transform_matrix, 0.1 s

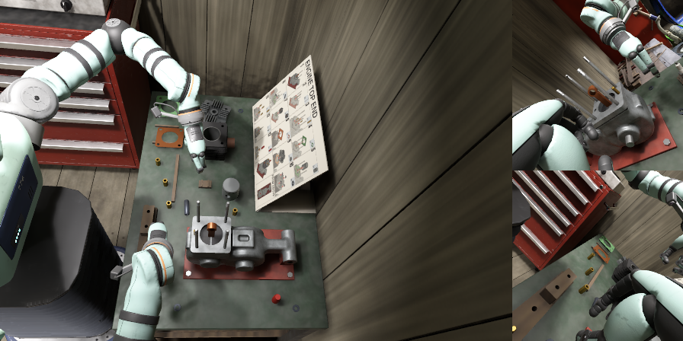R 391 -19 914, -2 8 -100, -2 100 8, 10, tips 12 23 104, 13 55 106, 5 36 62. L 473 167 982, 8 -20 -98, -37 91 -21, 12, tips 14 -22 90, 15 -57 91, 5 -37 62. Base. Camera 512 -331 1797, 12 51 -85, 99 -2 13
right matrix: -1.000 -0.015 -0.023 0.391 -0.017 0.996 0.082 -0.019 0.022 0.082 -0.996 0.914; gripper: 0.010; thumb: 0.012 0.023 0.104; index: 0.013 0.055 0.106; middle: 0.005 0.036 0.062
left matrix: -0.927 -0.368 0.076 0.473 -0.376 0.905 -0.198 0.167 0.004 -0.212 -0.977 0.982; gripper: 0.012; thumb: 0.014 -0.022 0.090; index: 0.015 -0.057 0.091; middle: 0.005 -0.037 0.062
base: 0.000 0.000 0.000

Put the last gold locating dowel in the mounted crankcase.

right matrix: -0.959 -0.004 -0.282 0.370 -0.021 0.998 0.055 -0.025 0.282 0.059 -0.958 0.866; thumb: 0.013 0.023 0.104; index: 0.013 0.054 0.106; middle: 0.005 0.036 0.061
left matrix: -0.927 -0.368 0.076 0.474 -0.376 0.905 -0.198 0.167 0.004 -0.212 -0.977 0.982; gripper: 0.013; thumb: 0.014 -0.022 0.091; index: 0.014 -0.057 0.091
